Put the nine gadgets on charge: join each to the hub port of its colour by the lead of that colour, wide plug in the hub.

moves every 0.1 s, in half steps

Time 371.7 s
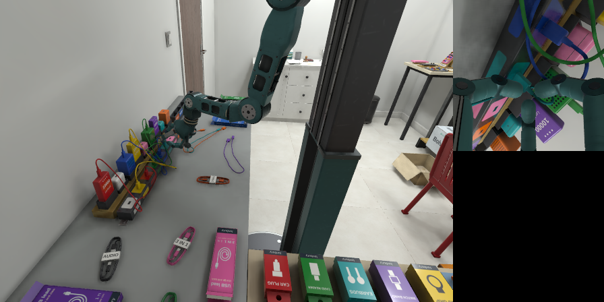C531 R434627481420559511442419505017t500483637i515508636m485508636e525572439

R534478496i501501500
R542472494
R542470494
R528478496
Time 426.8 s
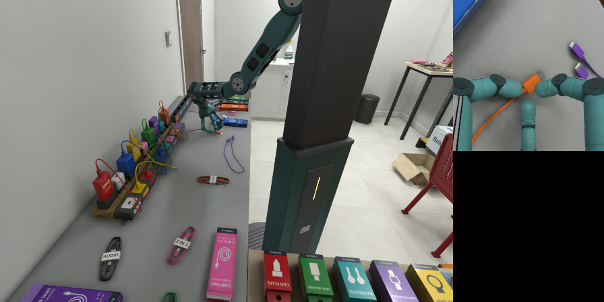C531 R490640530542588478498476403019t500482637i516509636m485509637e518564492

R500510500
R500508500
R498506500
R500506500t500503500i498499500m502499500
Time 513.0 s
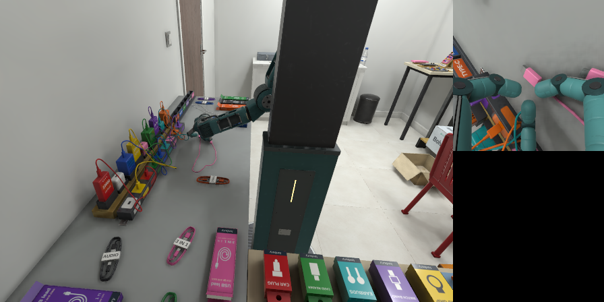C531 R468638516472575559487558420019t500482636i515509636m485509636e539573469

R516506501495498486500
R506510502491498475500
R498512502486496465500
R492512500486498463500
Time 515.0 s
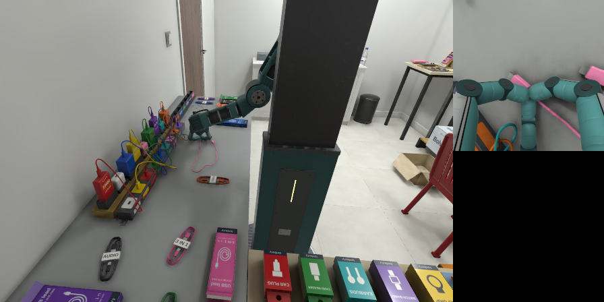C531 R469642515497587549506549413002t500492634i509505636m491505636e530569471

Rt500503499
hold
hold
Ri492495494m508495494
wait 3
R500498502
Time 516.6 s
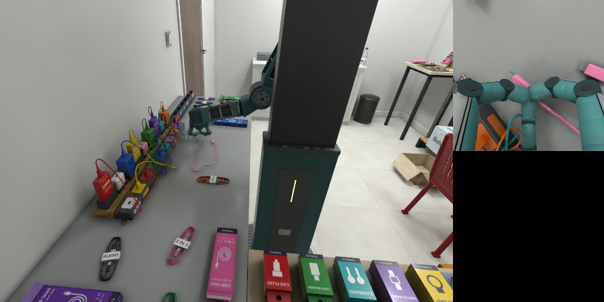C531 R469635515497587549506549413001t500493633i509505636m491505636e534571470

hold
R504474500496504502500t500506497i488493490m512493490
R510450497490512505500t500507496i486492488m515492488
R522450493473532510500i485492488
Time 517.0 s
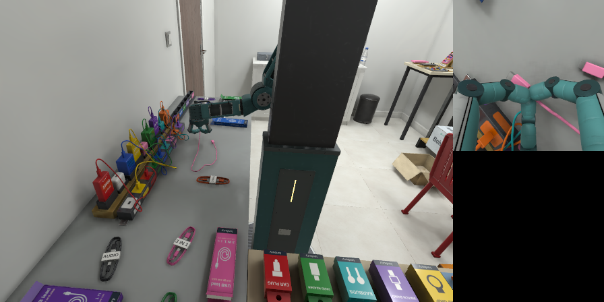C531 R470631515497589546502546411001t500494633i509505636m491505636e536572471

R533470488457550513500t500507495i485491487m515491487
R539490484447558517500
R539502480447560517500t500508495
R537510478449562521500
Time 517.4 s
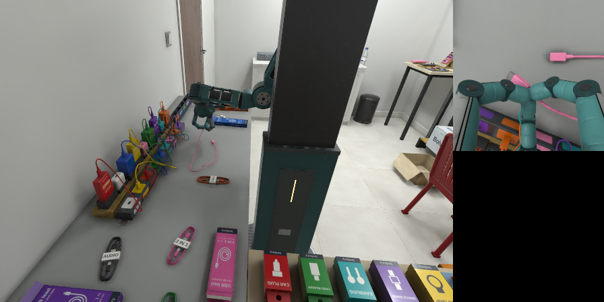C531 R477627511498599515464513408001t500494633i509505636m491505636e537572475

R531510474451562525500
R522510473456562531500
R512506473460562534500
R502498474466564536500
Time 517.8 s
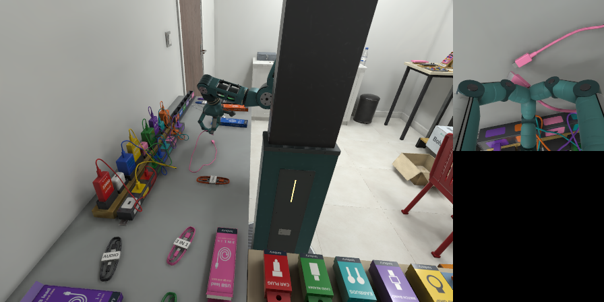C531 R481629505477597488429475434001t500494634i509505637m491505637e544574478

R495490476470566538500
R483480477474566542500
R471470478479564547500
R453462481483558553500
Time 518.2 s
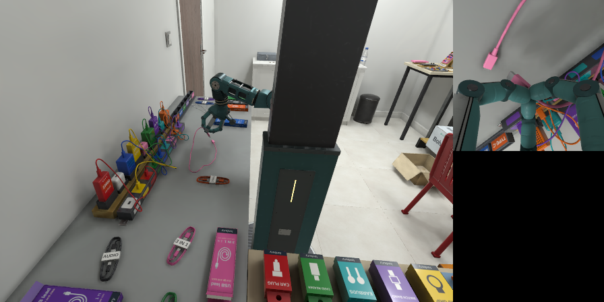C531 R477625500444582490421443478001t500494634i509505637m491505637e555576475

R437464482485552557500
R415478481489542551500
R397496480492528541500
R381514487495514522500
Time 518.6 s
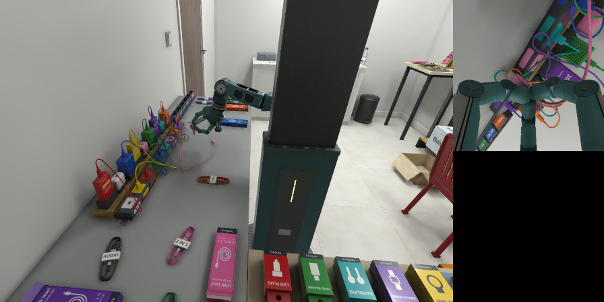C531 R460620496419558505442418505001t500494634i509505637m491505637e559577472

R378524495
R396518504
R424510506502498498500
R460502504
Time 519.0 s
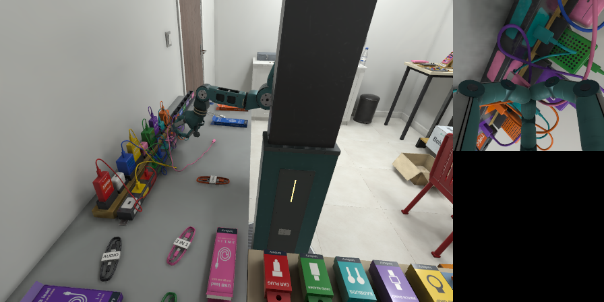C531 R439623497417555506445417507001t500494634i509505637m491505637e541573477

hold
hold
hold
hold
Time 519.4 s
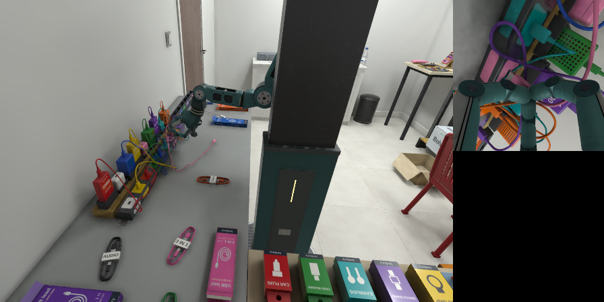C531 R438623497417555506445417506001t500494634i509505637m491505637e539572477

hold
hold
hold
hold
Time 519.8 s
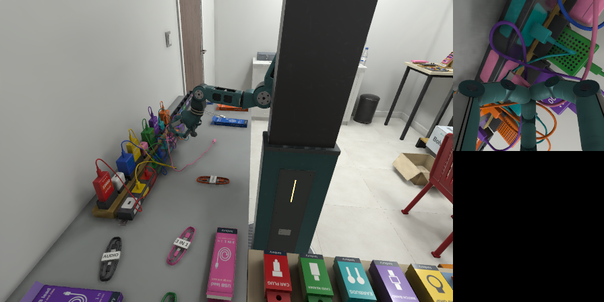C531 R437623497417556506445417506001t500494634i509505637m491505637e539572477

hold
hold
hold
hold
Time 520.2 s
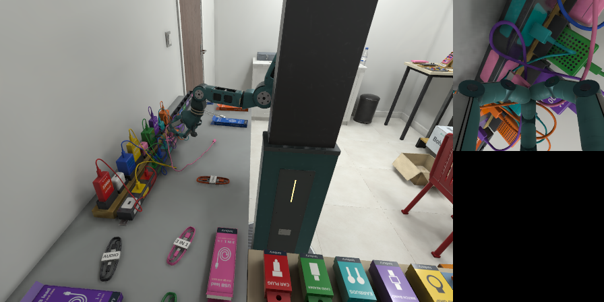C531 R438623497417556506445417506001t500494634i509505637m491505637e539572477

hold
hold
hold
hold
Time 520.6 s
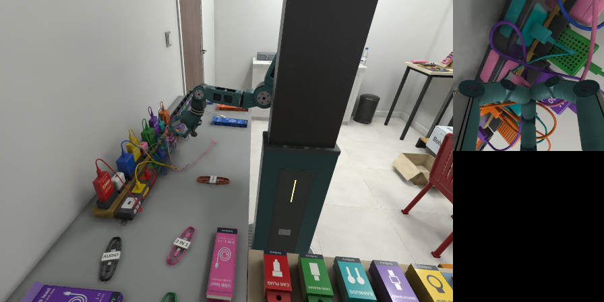C531 R438623497417556506445417506001t500494634i509505637m491505637e539572477

hold
hold
hold
hold
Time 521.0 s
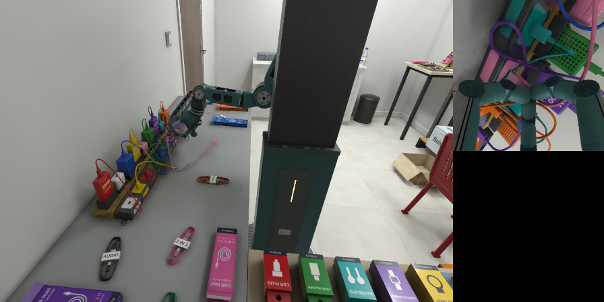C531 R438623497417556506445417506001t500494634i509505637m491505637e539572477

hold
hold
hold
hold
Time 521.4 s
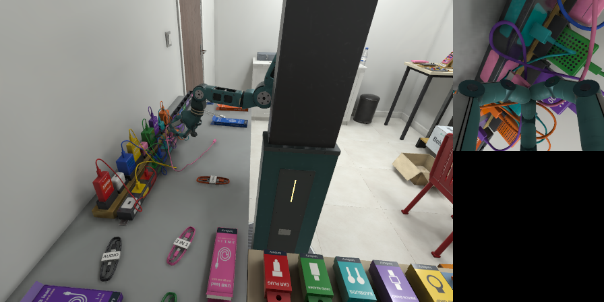C531 R438623497417556506445417506001t500494634i509505637m491505637e539572477

hold
hold
hold
R498506500500504500500
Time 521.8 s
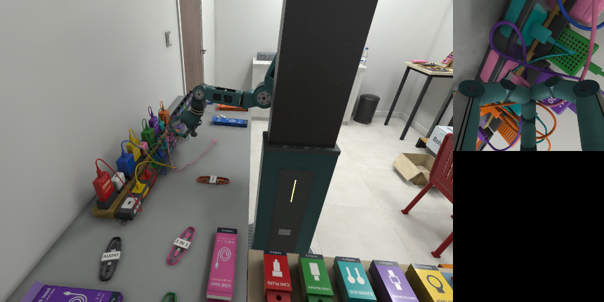C531 R438623497417556506445417506001t500494634i509505637m491505637e539572477

R498510500502506500500
R498512500
R498508502
R494504504
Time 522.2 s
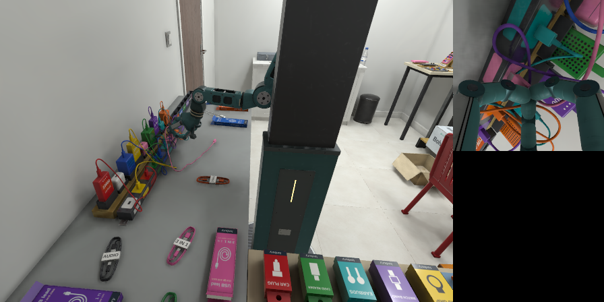C531 R437625497417556509445417507001t500494634i509505637m491505637e539572477

R490502509
R485500511
R481500513
R481500513
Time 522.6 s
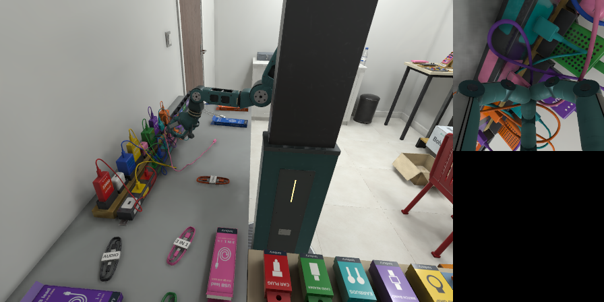C531 R434625499417555509445417507001t500494634i509505637m491505637e536571478

R483500513
R487500511
R490498509
R498498502
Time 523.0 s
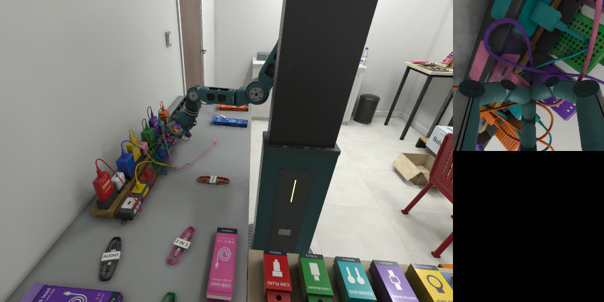C531 R431625501417555509445417507001t500494634i509505637m491505637e532569479

R504496498
R512492491
R515488489
R517488487
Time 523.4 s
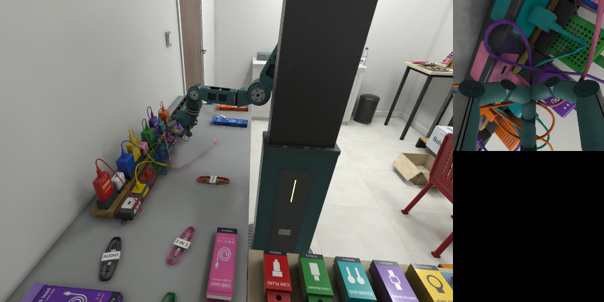C531 R433624500417556509445417507001t500494634i509505637m491505637e534570478

R515490489
R512496493
hold
R500500500
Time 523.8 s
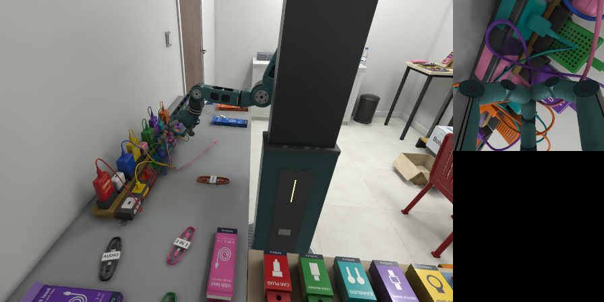C531 R435623498417556509445417507001t500494634i509505637m491505637e537571477

hold
hold
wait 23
R504504496500502502500
R508510492500504504500
